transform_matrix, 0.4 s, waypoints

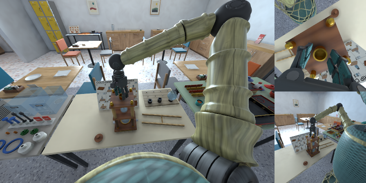R 589 -152 344, 1 1 -100, 91 41 1, 57. Base. Head -27 41. Camera 126 -39 773, 67 -34 -66, -45 -89 0
matrix: -0.409 0.912 0.011 0.589 0.912 0.409 0.008 -0.152 0.003 0.013 -1.000 0.344; gripper: 0.057
base: 0.000 0.000 0.000
head: -0.468 0.714

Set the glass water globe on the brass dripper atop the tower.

matrix: -0.410 0.912 0.006 0.590 0.912 0.410 0.004 -0.190 0.001 0.007 -1.000 0.392
head: -0.462 0.715
